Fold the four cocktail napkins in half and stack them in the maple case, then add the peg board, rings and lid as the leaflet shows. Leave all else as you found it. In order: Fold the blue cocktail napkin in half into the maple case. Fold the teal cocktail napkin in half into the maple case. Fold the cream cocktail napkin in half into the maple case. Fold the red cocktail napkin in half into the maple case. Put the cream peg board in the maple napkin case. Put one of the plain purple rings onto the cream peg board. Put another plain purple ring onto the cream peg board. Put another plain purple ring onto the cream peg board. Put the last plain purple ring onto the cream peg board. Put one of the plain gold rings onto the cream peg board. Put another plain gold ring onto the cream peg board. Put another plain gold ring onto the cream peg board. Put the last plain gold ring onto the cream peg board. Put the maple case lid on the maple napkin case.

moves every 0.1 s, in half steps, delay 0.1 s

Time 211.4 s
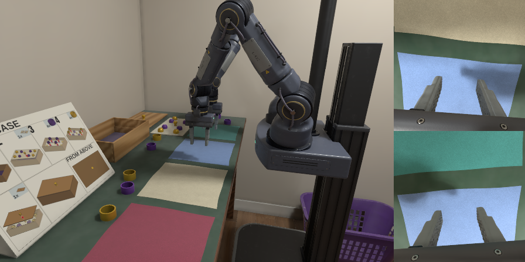C518 R515599555500600500597500477051e554478584 L502599502500600500403500523051e525477461

R501560498 L501560496
R501536498 L501536498
R501514498 L500514500
hold
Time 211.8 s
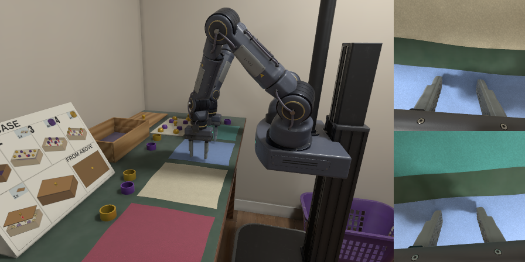C518 R515611555500600500597500476051e545485580 L501611501500600500403500524051e519484467

hold
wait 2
R502502501 L502502499
L502504499
R502504501 L502504501
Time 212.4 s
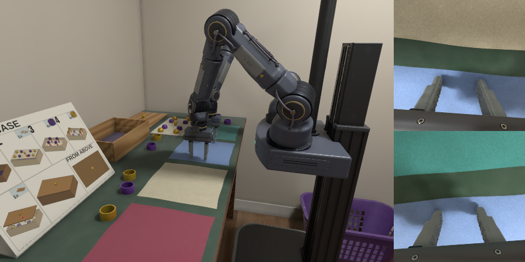C518 R515612555500600500597500476051e545486580 L501612501500600500403500524051e518485468

R502504499 L502504501
R502504499 L502504501
R502504501 L502504499
R502504501 L500504500
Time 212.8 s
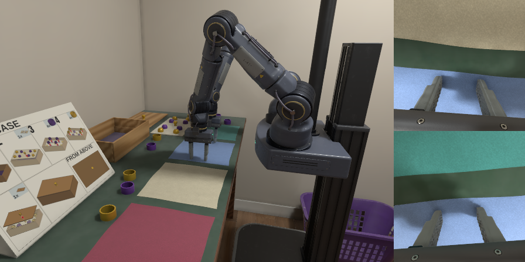C518 R515613555500600500597500476051e544486580 L502613501500600500403500524051e518485468

R502504501 L502504499
R501504498 L502504499
R500504500 L502504499500500500497
R501506498500500500497
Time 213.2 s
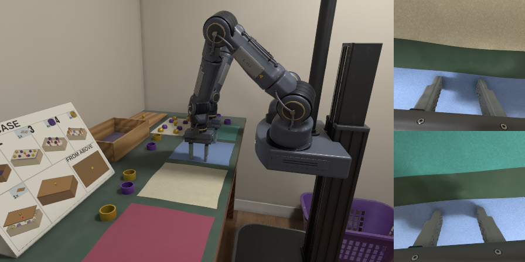C518 R515614555500600500597500476051e543487579 L501614501500600500403500524051e517486469

R502504499500500500509
hold
hold
R500504500
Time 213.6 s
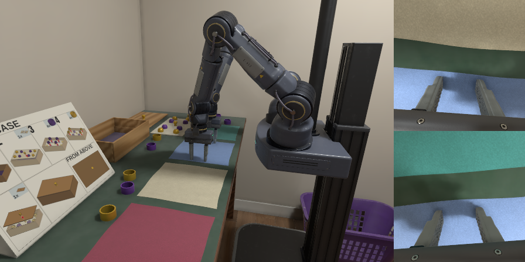C518 R515614555500600501597500476049e543487579 L501614501500600500403500524048e517486469

hold
L502504499500500500503
hold
hold
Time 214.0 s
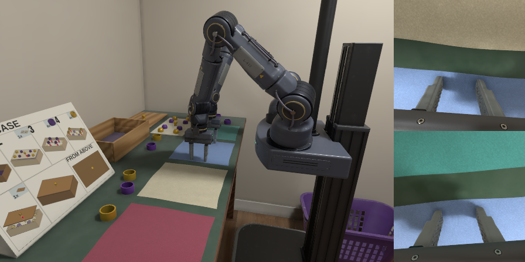C518 R515614555500600501597500476050e543487579 L502614501500600500403500524048e517486469

hold
L502504499500500500497
hold
hold
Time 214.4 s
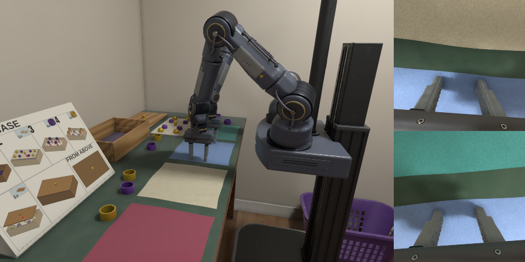C518 R515614555500600501597500476050e543487579 L501614501500600500403500524050e517486469

R502504501498500499493 L501504498500500500495
hold
hold
R502504499500500500500
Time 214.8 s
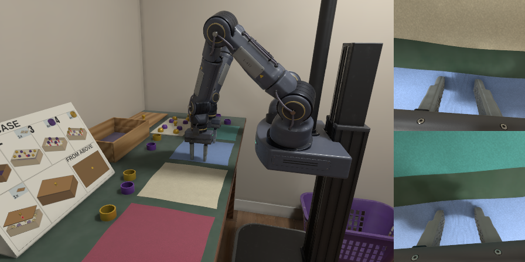C518 R515614555500600500597500476043e543487580 L501614501500600500403500524043e517486469

L502502499
hold
R504502499500500500495 L502504499500500500495
hold
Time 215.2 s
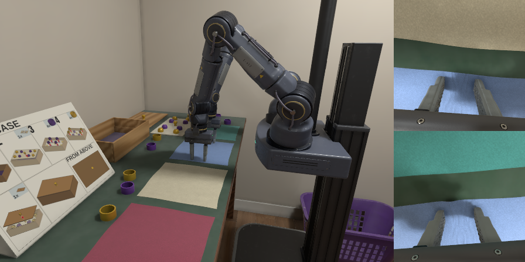C518 R515614555500600500597500476039e543487580 L501614501500600500403500524043e517486469

R502504499
L502502499
hold
hold
R502504499500500500495 L501504498500500500494
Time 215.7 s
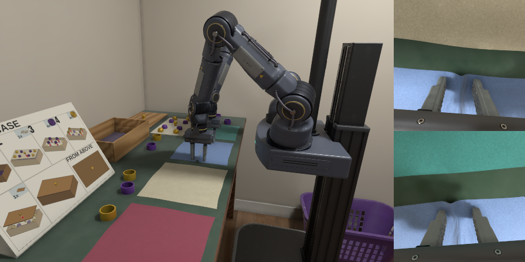C518 R515614555500600500597500476038e543487580 L502614501500600500403500524039e517486469

hold
hold
hold
R502504499500500500494 L502502499500500500495
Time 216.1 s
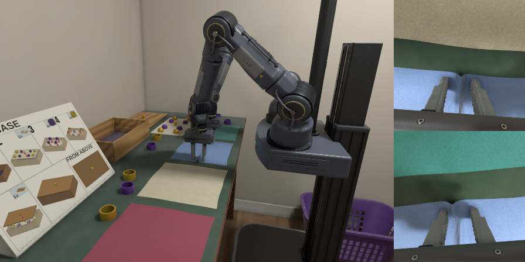C518 R515614555500600500597500476034e543487579 L501614501500600500403500524033e517486469

hold
L502504499
hold
R502504501498500499495 L502504499500500500495
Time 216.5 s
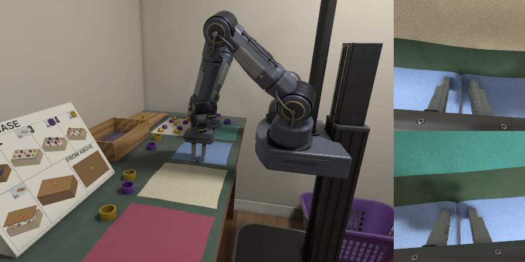C518 R515614555500600501597500476028e543487579 L502614501500600500403500524028e517486469

hold
hold
hold
R504504499500500500495 L501502498500500500494
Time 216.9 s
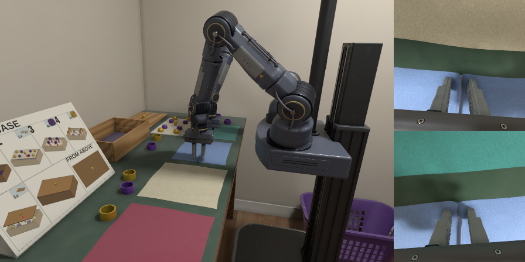C518 R515614555500600500597500476023e543487580 L502614501500600500403500524024e517486469

hold
hold
L502504499
R504504499500500500495 L502504499500502500495
hold
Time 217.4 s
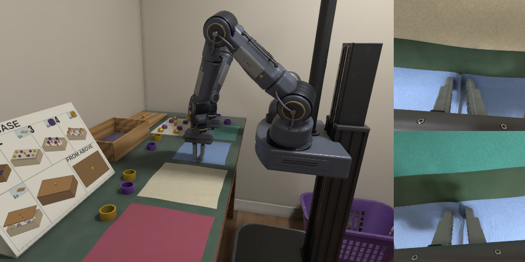C518 R515614555500600500597500476019e543487580 L502614501500600500403500524018e517486469

hold
R502504501
R502504501500500500495 L500502500500500500496
hold
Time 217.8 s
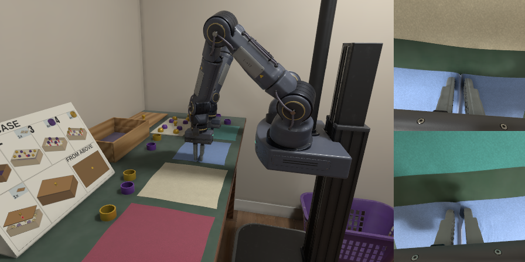C518 R515614555500600500597500476009e543487580 L502614501500600500403500524010e517486469

L501504498
hold
R504504501500500500497 L502504499500500500497
hold
R504504501500500500505 L502504499500500500504
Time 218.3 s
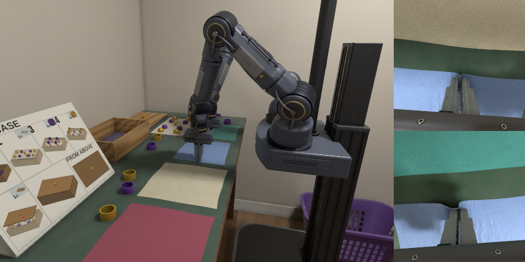C518 R514614555500600500597500476002e543487580 L501614501500600500403500524004e517486469

hold
R504504501500500500495 L502502499500500500495
hold
L502504499
hold
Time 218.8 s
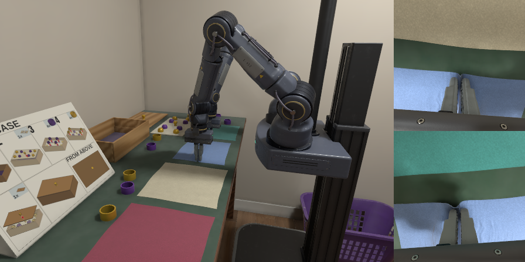C518 R514614555499600500597501476005e543487580 L501614501500600500403500524005e517486469

hold
hold
hold
hold
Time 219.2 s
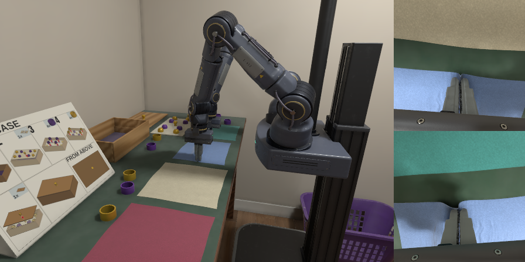C518 R514614555499600500597501476002e543487580 L501614501500600500403500524002e517486469

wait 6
R504494499501500498500 L502494499
R504484499 L502484499
R504468501 L502466501
R504454501 L502454501
R502448501 L502448501
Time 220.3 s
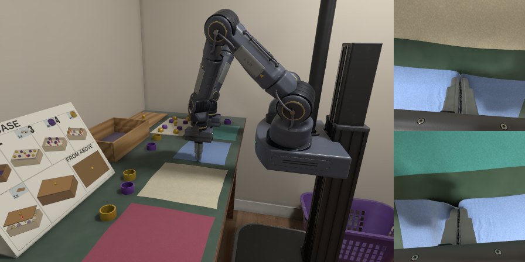C518 R515611555500600500597500476002e545485580 L501611501500600500403500524002e519484467

R502448499 L501448498498500499500
R502448499 L501448498
R502448501 L500450500
R502454501 L502454501
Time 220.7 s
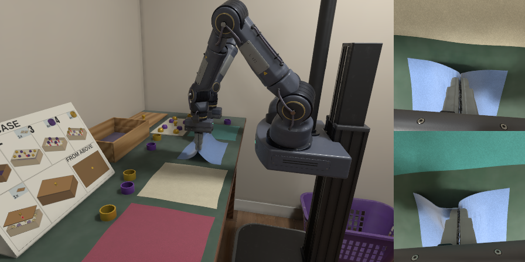C518 R515601555500600500597500476002e552479583 L501600501500600500403500524002e524478462

R502462501 L502460501
R502470501 L502470501
R502480501501500498500 L502482499
R502490501 L501492498
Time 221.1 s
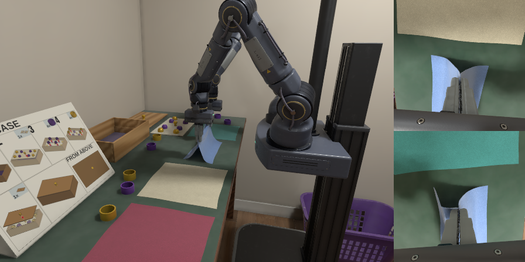C518 R515592555500600500597500476002e558475585 L501592501500600500403500524002e529474458

L501496498
hold
hold
hold
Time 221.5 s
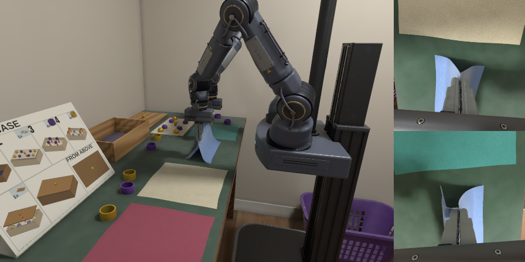C518 R515591555501600500597499476002e559475585 L501591501500600500403500524002e529474457

R502494499e498496501 L502492501e498494501
R502478499e498480501 L502478501e498480501
R500460500e500464500 L502460501e500464500
R500448500e504456501 L502450499e502456499
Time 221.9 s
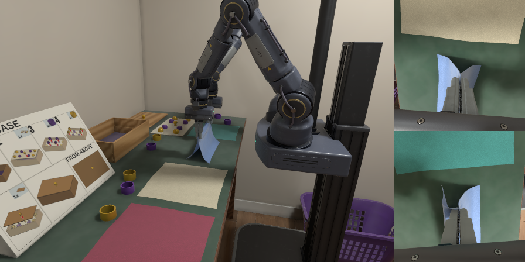C518 R515588555501600500597499476002e559474585 L501588501500600499403500524002e529472457

R502446501e506454502 L502446499e503454497
R502450499e502454501 L501450498e501456498
R502464499e494460498 L500462500e495462503
R502480501e488472499 L502478501e490472507
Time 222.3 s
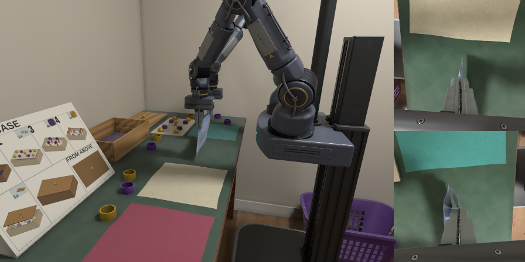C518 R515578554501600500597499476002e560464585 L501578501500600500403500524002e530463457

R502492501 L502492501
hold
hold
hold
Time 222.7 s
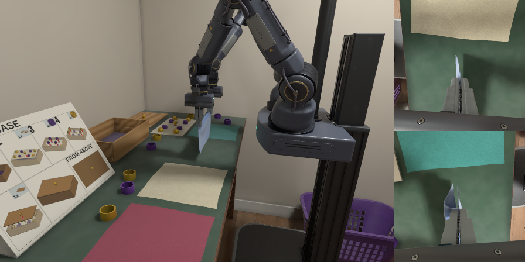C518 R515577555501600500597499476002e558460585 L501576501500600499403500524002e529459458

hold
hold
hold
hold
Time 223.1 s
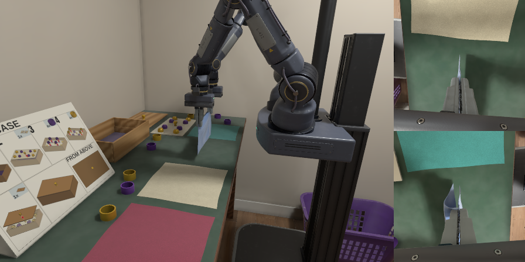C518 R515576555501600500597499476002e558460585 L501576501500600499403500524002e529459457

hold
hold
hold
hold
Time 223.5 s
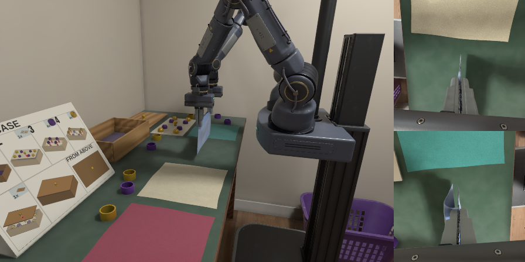C518 R515576555501600500597499476002e558460585 L501576501500600499403500524002e529459457

hold
hold
hold
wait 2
B503501500
